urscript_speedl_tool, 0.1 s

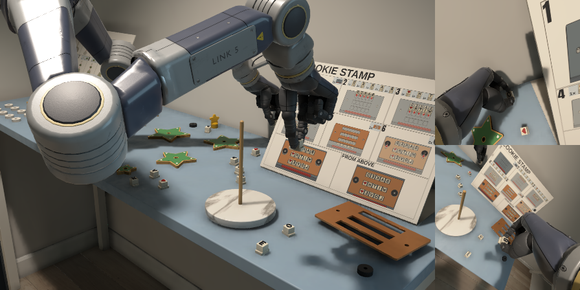R 136 257 740, 1 100 0, 60 0 80, 4, tips 15 32 124, 16 57 126, 7 45 63, -10 41 57, -22 41 51. L 161 386 1268, 20 97 -17, -62 -1 -78, 3, tips 15 -34 124, 16 -60 125, 6 -44 63, -10 -40 57, -21 -40 52. Base. Camera 473, 0 34 94, 100 0 0

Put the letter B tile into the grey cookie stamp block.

speedl(in_tool([0.116, -0.014, -0.160, 0.03, -0.01, -0.82]), a=5) # right
rq_move(255) # right
set_thumb([0.000, 0.000, 0.000]) # right
set_index([0.000, 0.000, 0.000]) # right
set_middle([0.000, 0.000, 0.000]) # right
set_ring([0.000, 0.000, 0.000]) # right
set_little([0.000, 0.000, 0.000]) # right
speedl(in_tool([0.000, 0.000, 0.000, 0.00, 0.00, 0.00]), a=5) # left
rq_move(255) # left
set_thumb([0.000, 0.000, 0.000]) # left
set_index([0.000, 0.000, 0.000]) # left
set_middle([0.000, 0.000, 0.000]) # left
set_ring([0.000, 0.000, 0.000]) # left
set_little([0.000, 0.000, 0.000]) # left
set_base([0.000, 0.000, 0.00])
